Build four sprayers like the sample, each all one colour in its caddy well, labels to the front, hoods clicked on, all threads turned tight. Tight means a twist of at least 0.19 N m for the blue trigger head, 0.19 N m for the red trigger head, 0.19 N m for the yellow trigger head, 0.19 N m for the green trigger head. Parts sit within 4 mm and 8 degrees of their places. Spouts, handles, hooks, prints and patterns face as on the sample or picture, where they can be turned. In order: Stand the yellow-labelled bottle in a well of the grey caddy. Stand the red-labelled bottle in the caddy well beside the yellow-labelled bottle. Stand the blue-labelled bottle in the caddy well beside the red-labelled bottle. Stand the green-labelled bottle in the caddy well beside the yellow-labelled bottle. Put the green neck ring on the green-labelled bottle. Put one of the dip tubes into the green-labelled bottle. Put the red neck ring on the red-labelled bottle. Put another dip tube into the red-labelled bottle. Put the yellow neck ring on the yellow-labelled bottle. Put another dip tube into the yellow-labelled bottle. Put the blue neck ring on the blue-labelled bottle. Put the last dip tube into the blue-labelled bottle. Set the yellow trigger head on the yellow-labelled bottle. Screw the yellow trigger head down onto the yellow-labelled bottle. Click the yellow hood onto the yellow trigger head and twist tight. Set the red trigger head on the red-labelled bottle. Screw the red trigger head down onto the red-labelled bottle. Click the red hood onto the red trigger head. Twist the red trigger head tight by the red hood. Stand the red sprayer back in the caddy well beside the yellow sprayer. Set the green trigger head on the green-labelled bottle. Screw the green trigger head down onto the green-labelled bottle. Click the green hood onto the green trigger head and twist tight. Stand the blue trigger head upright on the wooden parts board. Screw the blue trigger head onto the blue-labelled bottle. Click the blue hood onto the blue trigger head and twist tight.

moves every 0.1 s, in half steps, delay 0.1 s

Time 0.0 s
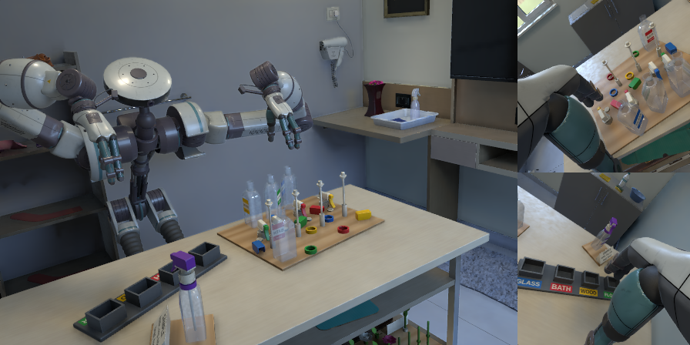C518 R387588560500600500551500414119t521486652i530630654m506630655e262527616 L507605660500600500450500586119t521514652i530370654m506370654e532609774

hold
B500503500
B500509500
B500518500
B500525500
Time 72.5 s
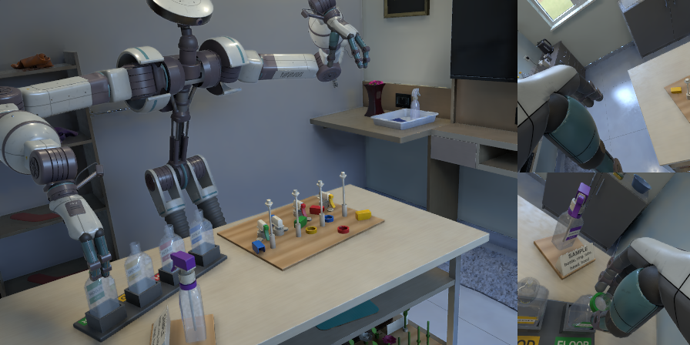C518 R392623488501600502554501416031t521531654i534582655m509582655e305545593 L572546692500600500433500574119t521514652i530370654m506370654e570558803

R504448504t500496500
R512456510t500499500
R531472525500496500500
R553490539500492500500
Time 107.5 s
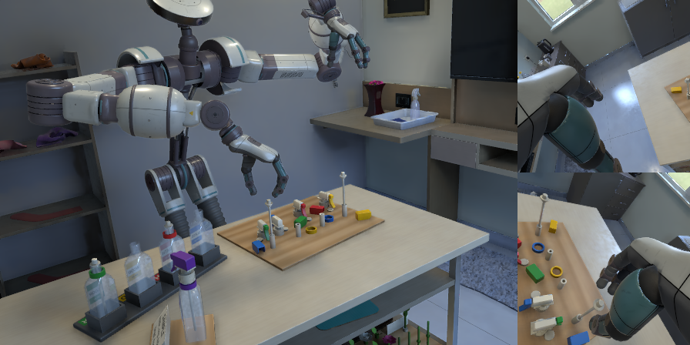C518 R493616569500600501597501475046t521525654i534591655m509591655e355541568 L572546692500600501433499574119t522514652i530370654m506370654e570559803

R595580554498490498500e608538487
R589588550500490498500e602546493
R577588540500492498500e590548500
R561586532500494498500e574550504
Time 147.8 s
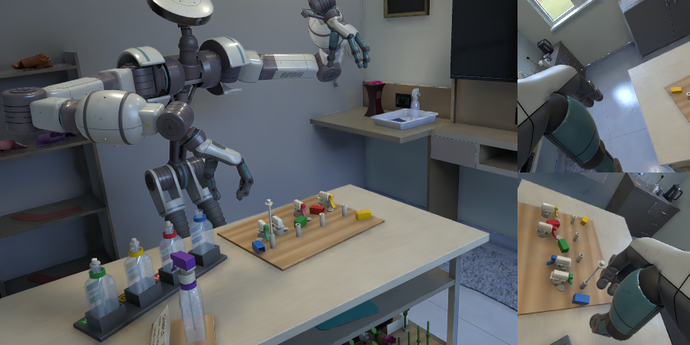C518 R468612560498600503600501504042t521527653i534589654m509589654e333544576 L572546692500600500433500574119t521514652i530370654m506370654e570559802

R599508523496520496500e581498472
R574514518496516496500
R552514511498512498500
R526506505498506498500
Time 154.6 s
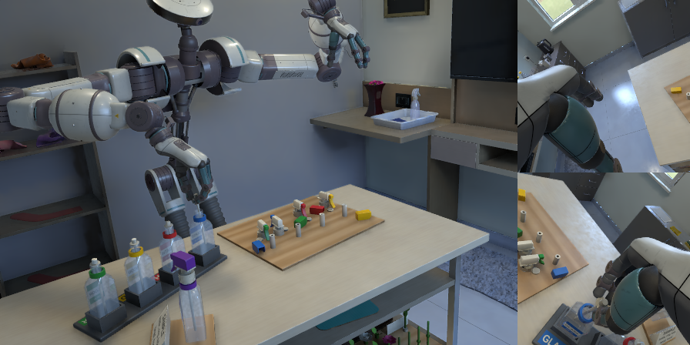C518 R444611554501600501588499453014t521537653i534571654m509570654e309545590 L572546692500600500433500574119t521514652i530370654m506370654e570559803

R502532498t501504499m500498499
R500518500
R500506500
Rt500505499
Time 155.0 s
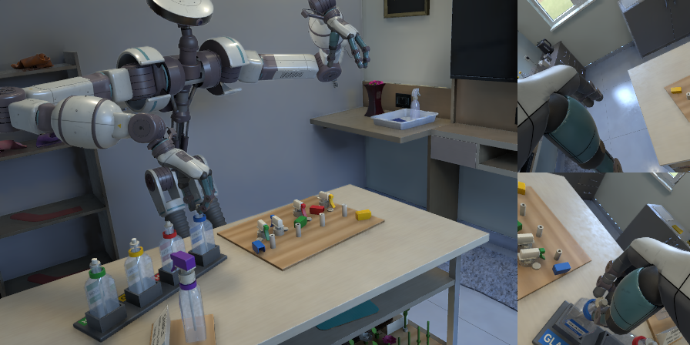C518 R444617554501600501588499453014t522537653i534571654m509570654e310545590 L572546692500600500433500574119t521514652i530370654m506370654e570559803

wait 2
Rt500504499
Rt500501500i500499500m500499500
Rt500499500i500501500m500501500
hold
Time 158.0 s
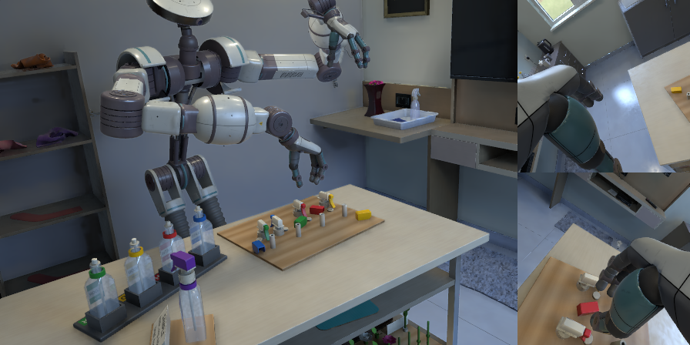C518 R527630621500600501587500549037t521529654i534586654m509586655e403553567 L572546692500600500433500574119t521514652i530370654m506370654e570558803

R557538547500480498500e575534524
R539528533500486498500e552526519
R522512515
R506504506
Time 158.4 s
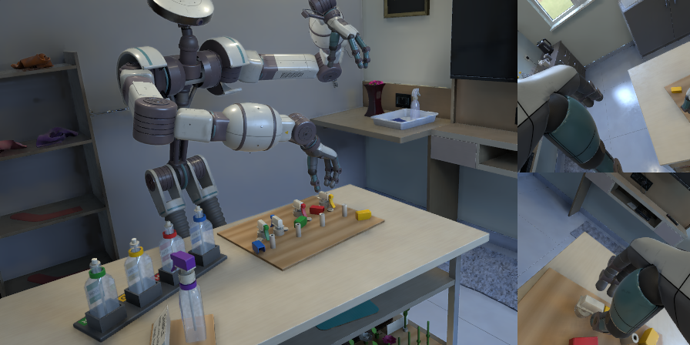C518 R541638632500600501578500562037t521529654i534586654m509586655e420560572 L572546692500600500433500574119t521514652i530370654m506370654e570558803

R498500500500500500500
R498500500
hold
R500504500t500503500i500499500m500498500
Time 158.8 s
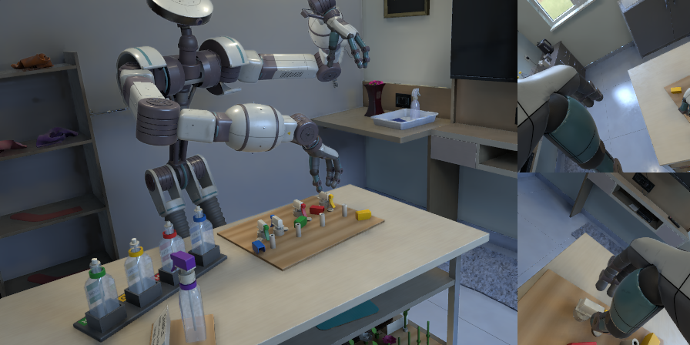C518 R541639633500600501578500563037t521529654i534586654m509586655e421560573 L572546692500600500433500574119t521514652i530370654m506370654e570558803

R498514500t500506500i500495500m500495500
R496528500t500506500m500495500
R496534500t500505500i500495500m500495500
R498530500t500505500i500495500m500495500
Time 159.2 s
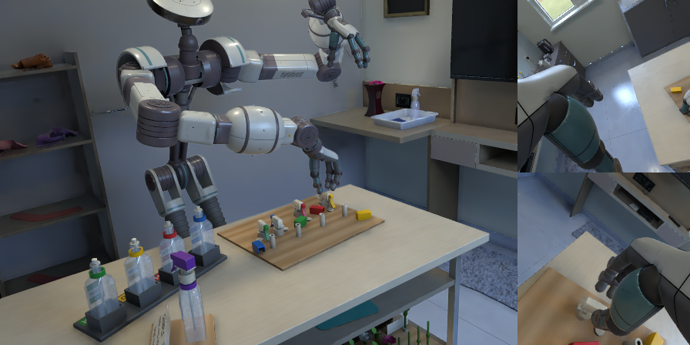C518 R541642633500600501578500563027t522534654i534582654m509582655e421562573 L572546692500600500433500574119t521514652i530370654m506370654e570558803

R500522500t500505500i500495500m500495500
R500514502t500505500i500495500m500495500
Rt500505500i500495500m500495500
Rt500502500i500495500m500494500
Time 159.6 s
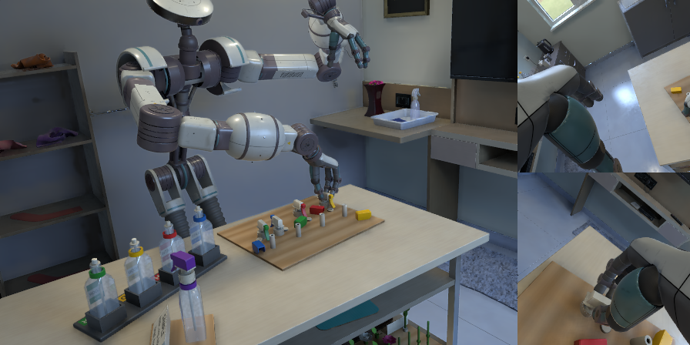C518 R541647633500600501578500563016t522540654i534576655m509576655e421565574 L572546692500600500433500574119t521514652i530370654m506370654e570558803

Rt500507498i499497499m500497499
Rt502521493i498492497m499492496
Rt503533487i497487495m499487493
Rt504534485i497485494m499485492
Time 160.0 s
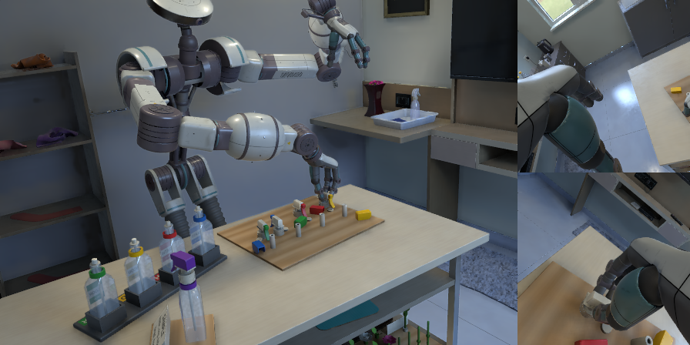C518 R541647633500600501578500563012t522542653i534574655m509574655e421565574 L572546692500600500433500574119t521514652i530370654m506370654e570558803

Rt504534485i497483493m498483491
Rt504533486
R498498498
R490480488e488484492
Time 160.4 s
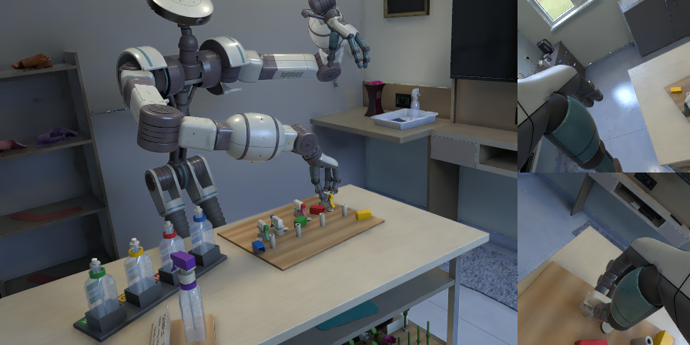C518 R541647633500600501578499563010t521544653i533574654m508574655e421565574 L572546692500600500433500574119t521514652i530370654m506370654e570558803

R479460477e472472485
R457444457500498500500e445466479
R437438440e423468474
R422438426500496500500e405470474
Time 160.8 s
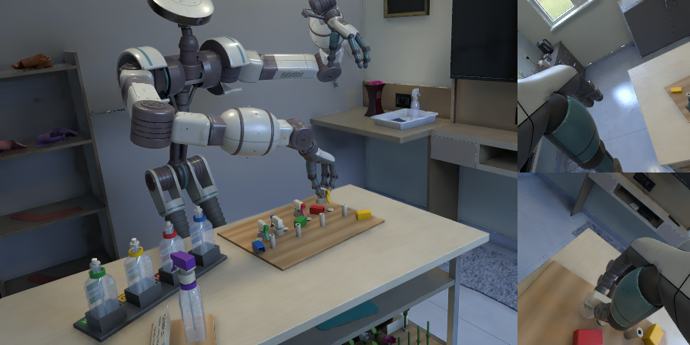C518 R536640628500600501577499563010t521544653i533574654m508574655e415561571 L572546692500600500433500574119t521514652i530370654m506370654e570558803

R412442420e397476477
R410444414502496502500e392476483
R408450414502494502500e394478489
R408452412500494502500e396480495
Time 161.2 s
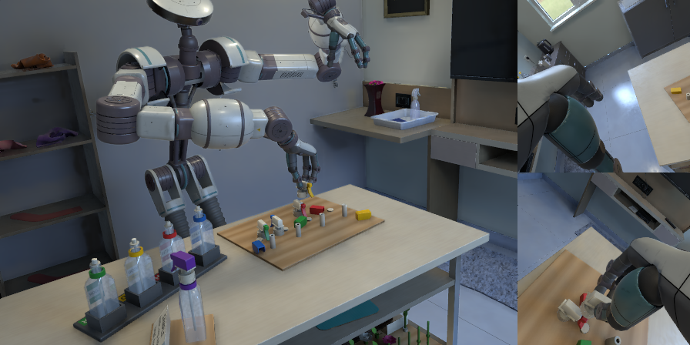C518 R519627612501600500576499565010t521544653i533574654m508574654e394555566 L572546692500600500433500574119t521514652i530370654m506370654e570559803

R406456410500494502500e400484499
R406458410e404484504
R404462410502496502500e408486508
R404460408500494502500e414484510
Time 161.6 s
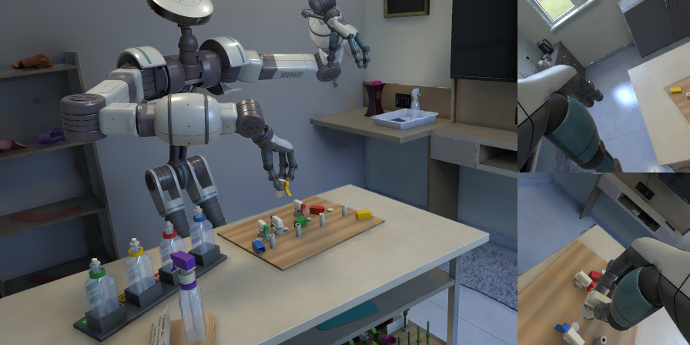C518 R500618594501600501573499568010t521544653i533574654m508574654e372551566 L572546692500600500433500574119t521514652i530370654m506370654e570558803

R404464408e418486514
R404466410500496502500e424488516
R404464408500494502500e432486516
R402472408e440490516
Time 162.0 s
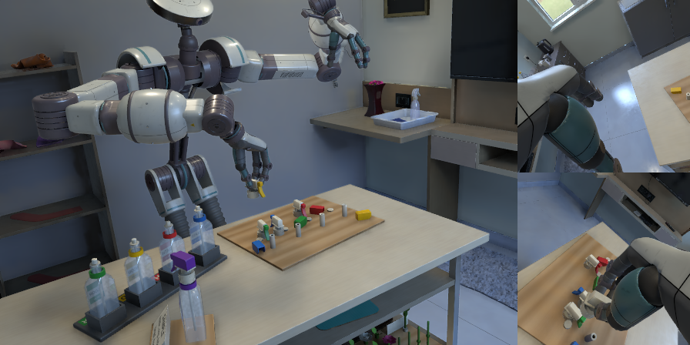C518 R480609575502600500571498570010t521544653i533574654m508574654e354548569 L572546692500600500433500574119t521514652i530370654m506370654e570558803

R404472408500496502500e446492517
R404470406500494502500e452490517
R402478408e458492515
R402476406500496502500e462492515
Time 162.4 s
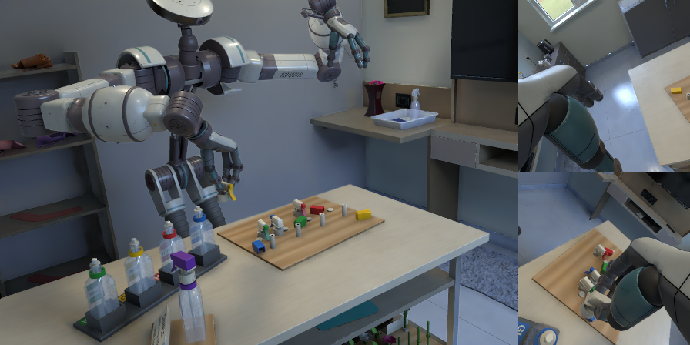C518 R460603556502600501568498573010t521544653i533574654m508574654e341547573 L572546692500600500433500574119t521514652i530370654m506370654e570558803

R400480405500494502500e472494511
R400482405e478494509
R400488405500496504500e486496506
R402492406500494504500e494496504
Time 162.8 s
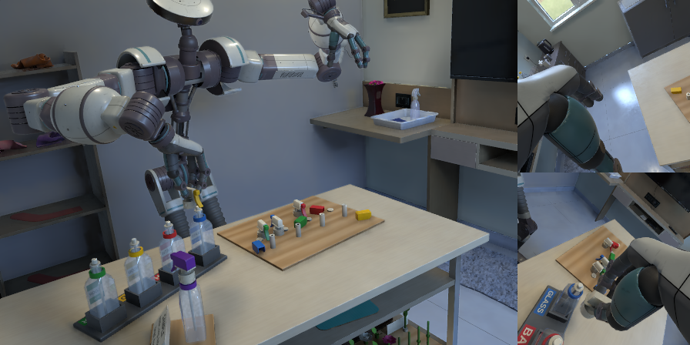C518 R439599537502600501566498575010t521544653i533574654m508574654e334545575 L572546692500600500433500574119t521514652i530370654m506370654e570559803

R402500406e500498500
R410508412498496502500e506500496
R420522424498496502500e510504496
R441524443498496502500
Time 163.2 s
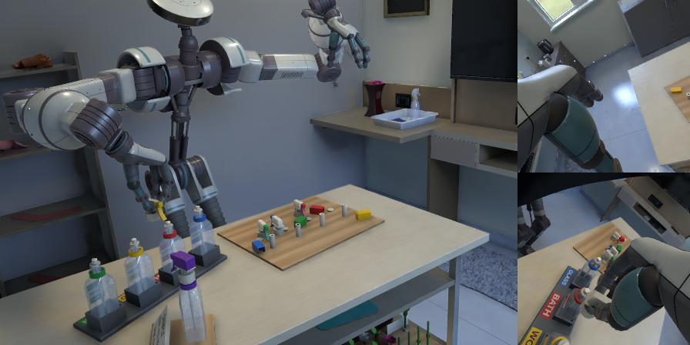C518 R419599518502600501563498577010t521544653i533574654m508574654e333545576 L572546692500600500433500574119t522514652i530370654m506370654e570559802

R461530463
R480524484
hold
hold
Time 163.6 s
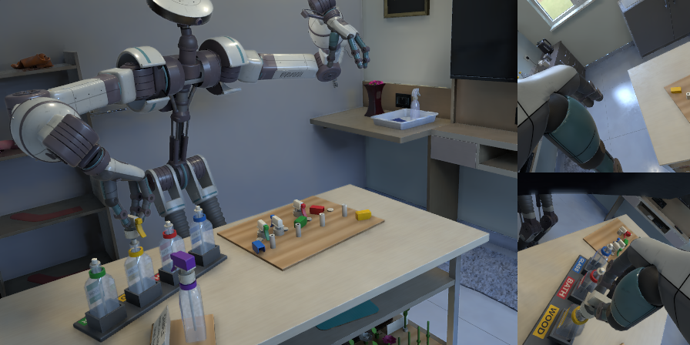C518 R410603509502600501562499579010t521544653i533574654m508574654e335546575 L572546692500600500433500574119t521514652i530370654m506370654e570558803

hold
R500502498
R500506496504500498500
R500510494508500494500
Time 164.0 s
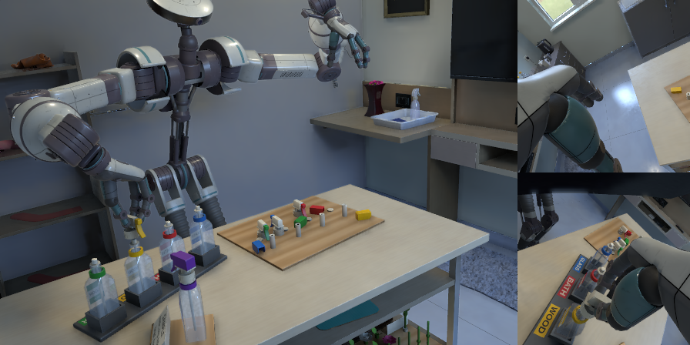C518 R410603509501600500562499579010t521544653i533574654m508574654e335546575 L572546692500600500433500574119t521514652i530370654m506370654e570558803

R500512496508500496500
R498512498
R500512502t503532486i497482493
R500512502
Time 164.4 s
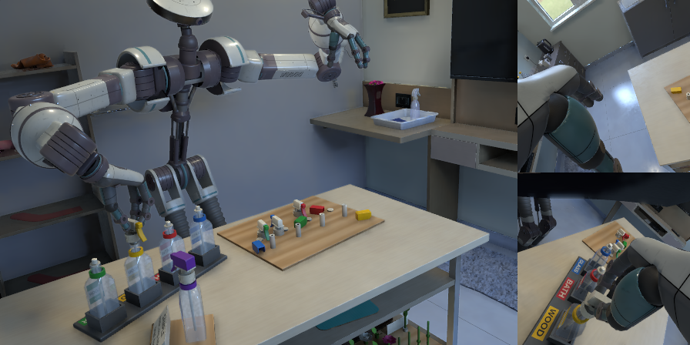C518 R410606509503600505562494578010t521544653i533574654m508574654e337548574 L572546692500600500433500574119t521514652i530370654m506370654e570558803

R500512500
R500512500
R500512500
R500510500
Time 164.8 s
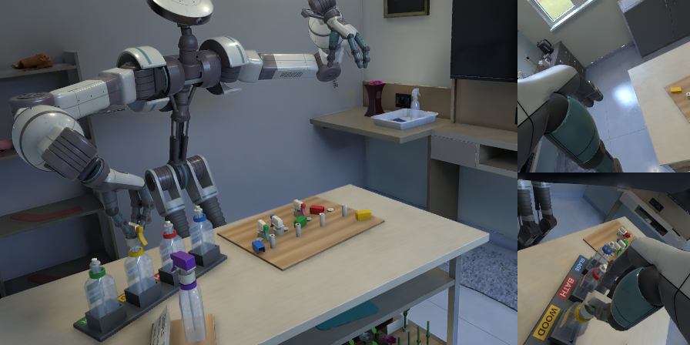C518 R410608509503600505562494578010t521544653i533574654m508574654e338549574 L572546692500600500433500574119t521514652i530370654m506370654e570558803

R500510500
R500510500
R500510500
R500500500
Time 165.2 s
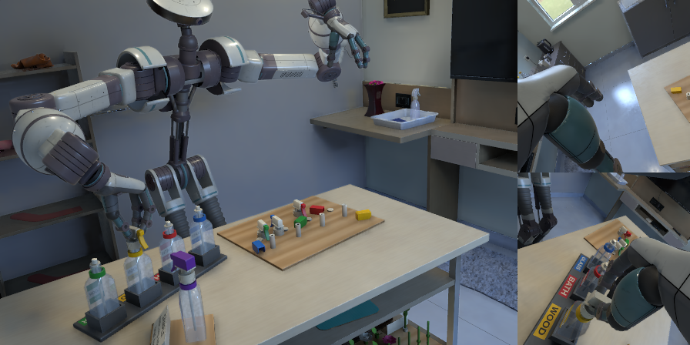C518 R410610509503600505562494578010t521544653i533574654m508574654e338549574 L572546692500600500433500574119t521514652i530370654m506370654e570558803

hold
hold
hold
hold
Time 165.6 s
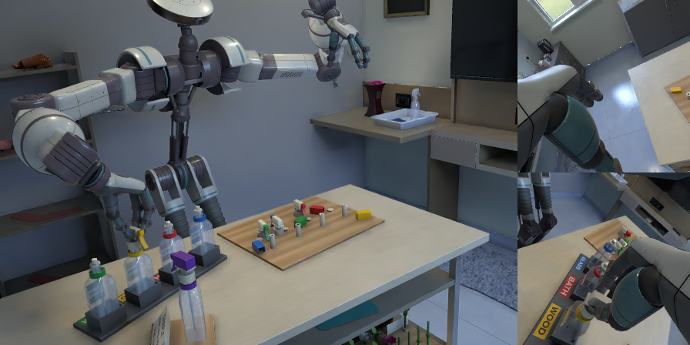C518 R410610509503600505562494578010t521544653i533574654m508574654e338549574 L572546692500600500433500574119t521514652i530370654m506370654e570558803

hold
R500500500500510500500
R498500500500526500500
R496502500500546500500
R494502500500560498500
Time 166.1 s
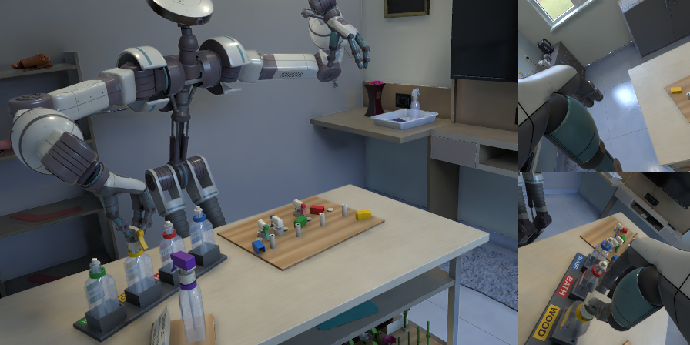C518 R410610509503600504568495573010t520544653i533574654m508574654e335549575 L572546692500600500433500574119t521514652i530370654m506370654e570558803

R494502500500568498500
R494502500500572498500
R496502500500572498500
R496502502500568498500
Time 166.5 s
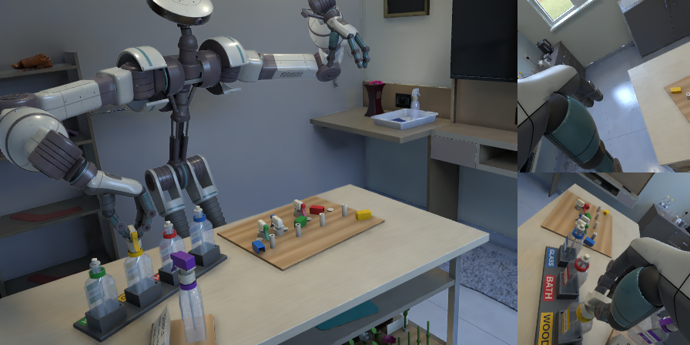C518 R409610508505600503594494535010t520544653i533574654m508574654e320549583 L572546692500600500433500574119t521514652i530370654m506370654e570558803

R498502502498544498500
hold
R502502500500502498500
hold
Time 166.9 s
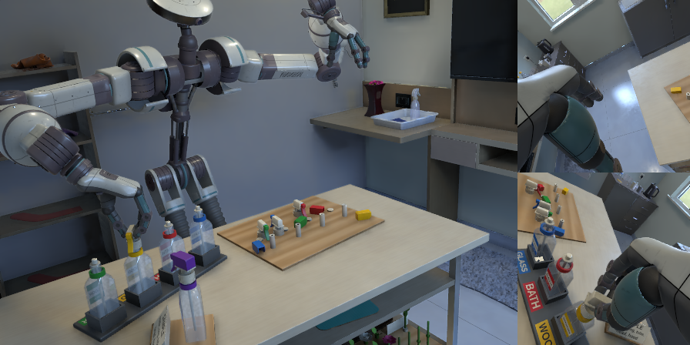C518 R409610509506600501600494503010t520544653i533574654m508574654e311547589 L572546692500600500433500574119t521514652i530370654m506370654e570558803

Rt503524491i499486495m500486494
Rt501508498i500495499m500495498
R504500500t499500500i499500500m499500500
R506494498500500502500t499500500i499501500m499501500
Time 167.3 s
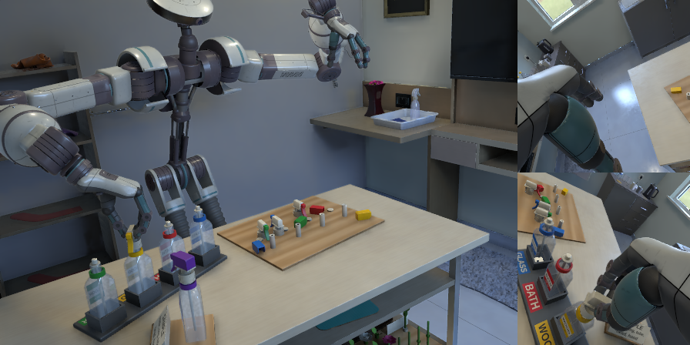C518 R409610509506600501600494503011t521543653i534574655m508574655e311547589 L572546692500600500433500574119t521514652i530370654m506370654e570558803

R506484496500500504500t500500499
R510472492498500504500t500500499i500501499m500501499
R518466488498500504500t500498499i500503499m500503499e516490488
R532472485498500506500t501493500i500508500m501507500
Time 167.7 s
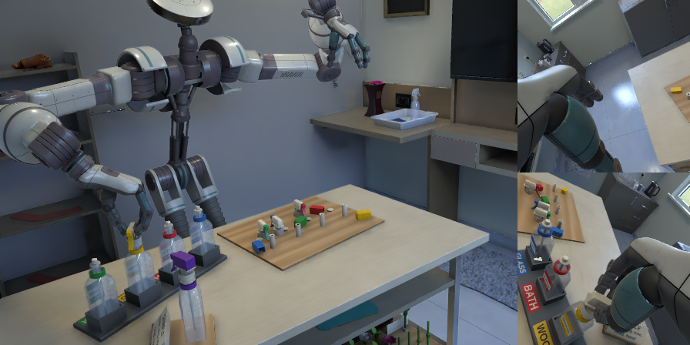C518 R410607508504600501600496503015t520541653i533575655m507576655e312547588 L572546692500600500433500574119t522514652i530370654m506370654e570558803

R544484481t501490500i500510500m501509500
R550502481500500504500t501489501i501510501m501510501
R551510479t501489500i501510500m501510500
R540520485t500491500i501509500m501509500
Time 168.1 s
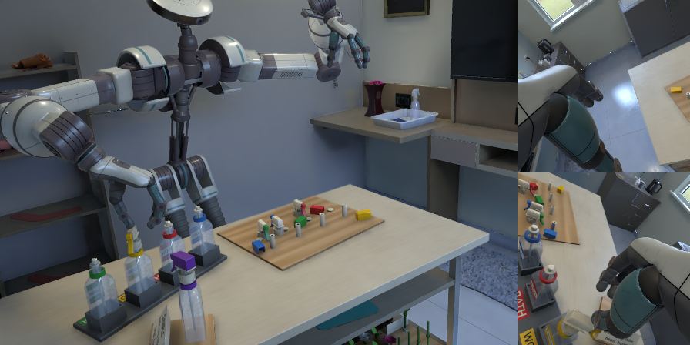C518 R418604504501600500600499503035t521531653i533586654m508586654e320546583 L572546692500600500433500574119t521514652i530370654m506370654e570558803

R526528493t500494500i500505500
R506528496m500502500
R492520498
R472510493
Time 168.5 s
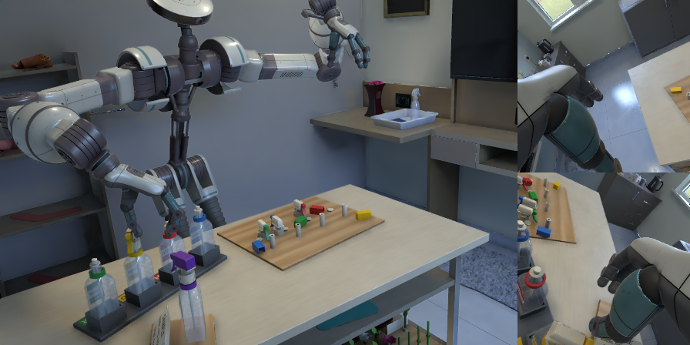C518 R424609502501600500600499503052t521522653i534594655m509594655e325548580 L572546692500600500433500574119t521514652i530370654m506370654e570558803

R458502491
R446502501
R440502518
R447502541
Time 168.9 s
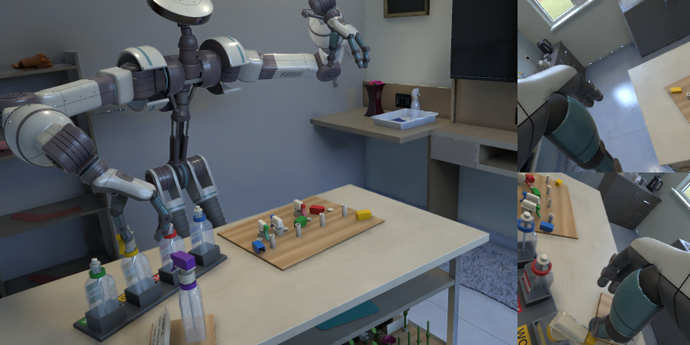C518 R417610501501600500600499503052t521522653i533594655m509594655e321548582 L572546692500600500433500574119t521514652i530370654m506370654e570558803

R465500555
R488502564502500500500
R510500564t501499501
R537500555t501499500
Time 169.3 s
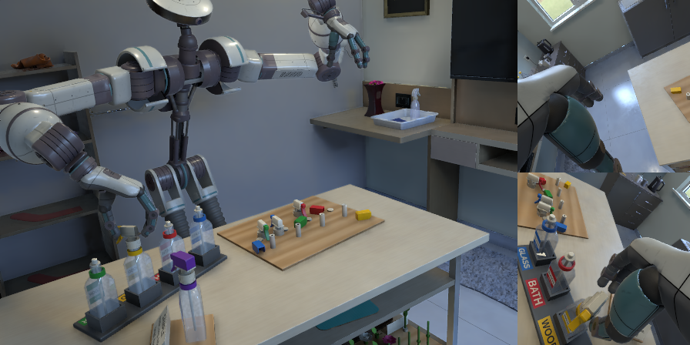C518 R409610511501600500600499503052t521522653i533594655m509594655e310546590 L572546692500600500433500574119t522514652i530370654m506370654e570558803

R553500539t501500500
R564502518
R564500496e539500471
R559502471t500502500
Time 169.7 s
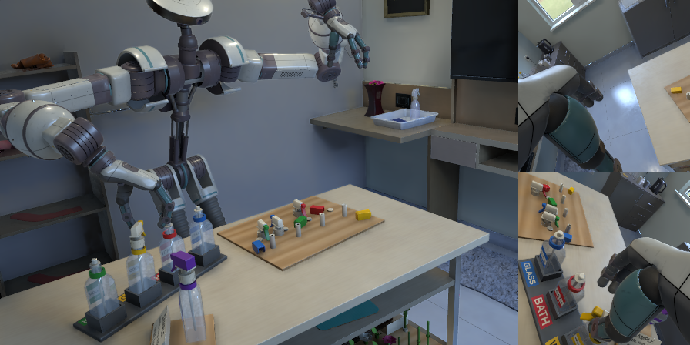C518 R418610520501600500600499503053t521520653i533594655m509594655e310547589 L572546692500600500433500574119t522514652i530370654m506370654e570558803

R547498453
R526502441
R504502436
R478500439
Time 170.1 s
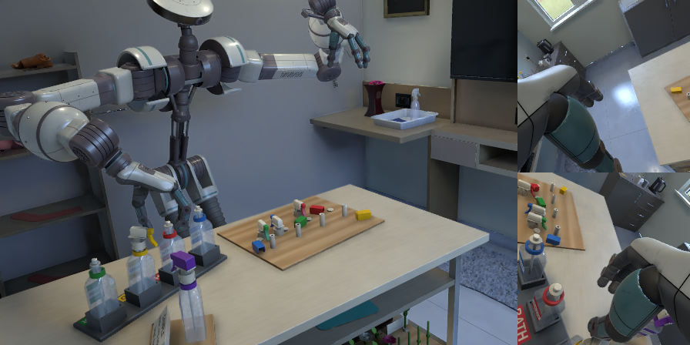C518 R428611511501600501600499503052t522522653i533594655m509594655e321548582 L572546692500600500433500574119t521514652i530370654m506370654e570558803

R457500449
R443502469t499499500
R436502490
R436502514
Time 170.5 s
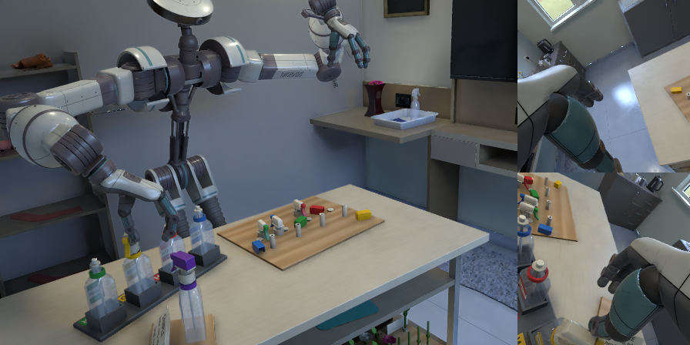C518 R421611501501600501600499503051t522523653i533594655m509594655e324549581 L572546692500600500433500574119t521514652i530370654m506370654e570558803

R443500535
R463500553t500498500
R480500562t501498500
R503500556
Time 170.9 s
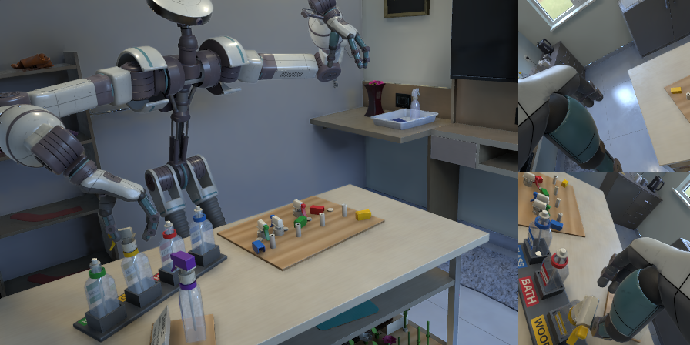C518 R410611507501600500600499503051t520523653i533594655m509594655e313547587 L572546692500600500433500574119t521514652i530370654m506370654e570558803

R517500542t501500500
R513498522
R502494506
R494482494
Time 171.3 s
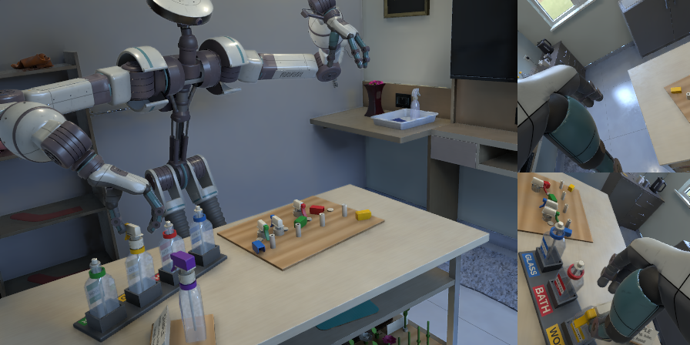C518 R411611516501600500600499503053t521521653i533594655m509594655e308546591 L572546692500600500433500574119t521514652i530370654m506370654e570558803

R494472490
R496468488
R502472490
R504482494
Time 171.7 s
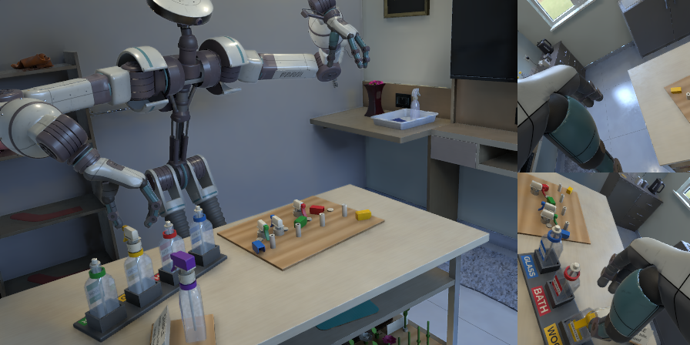C518 R410606514501600500600499503053t521521653i533594655m509594655e308546591 L572546692500600500433500574119t521514652i530370654m506370654e570558803

R502492496
hold
hold
R520502510500506500500t500502500i500498500m500498500
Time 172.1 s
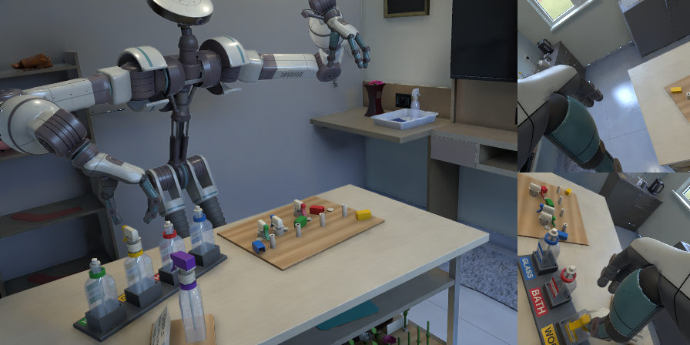C518 R410604514501600501600499503053t521521653i533594655m509594655e309546590 L572546692500600500433500574119t521514652i530370654m506370654e570558803

R541502523500512500500t500501500i500499500m500499500
R569510540500518500500t500508499i500496499m500496499
R585518548500522500500t500501500i500499500m500499500e506494494
R601524557500526500500t500501500
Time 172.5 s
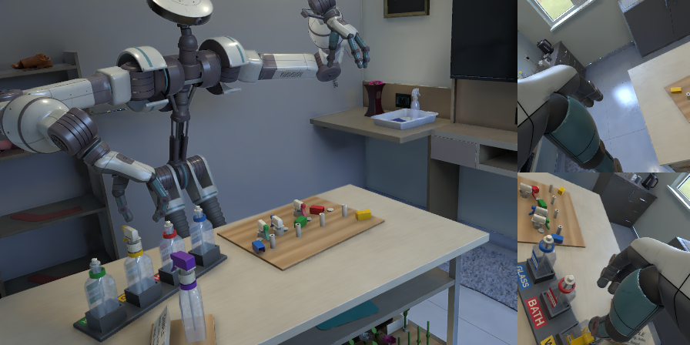C518 R418605518501600501600499495048t521524653i533592654m509592654e309546590 L572546692500600500433500574119t521514652i530370654m506370654e570558803

R609522561500528498500t500508499i500496500m500496499
R612528565500530498500t500500501i500499500m500499500
R612528563498530500500t500503500i500498500m500498500
R612528563498528500500t500496500i500501500m500501500
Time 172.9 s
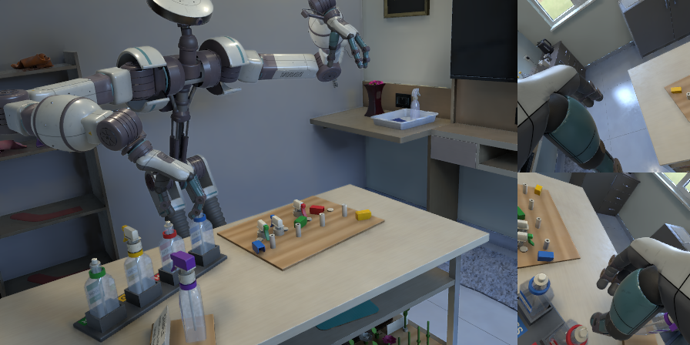C518 R440610530501600502597499476040t522529653i533589654m509589654e315546586 L572546692500600500433500574119t521514652i530370654m506370654e570558803

R612530563498528498500t500498500m500501500
R612532563498530498500e575512460
R612530563498530500500
R612530563500528500500
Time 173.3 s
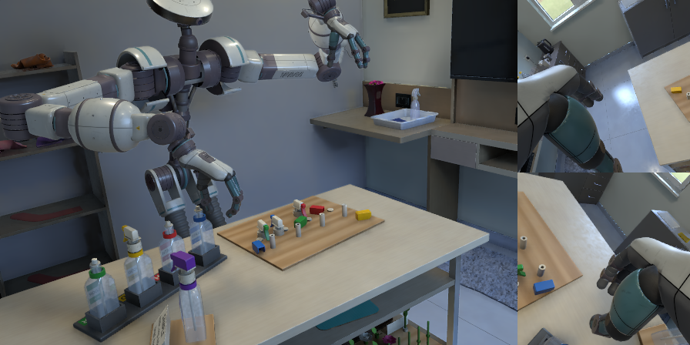C518 R463616543501600501590500456044t521526653i533590654m509590654e329549578 L572546692500600500433500574119t521514652i530370654m506370654e570558803

R612532565500528500500
R612534563498530500500e617528465
R612532563498530500500e627530471
R612532563498530500500e633532477
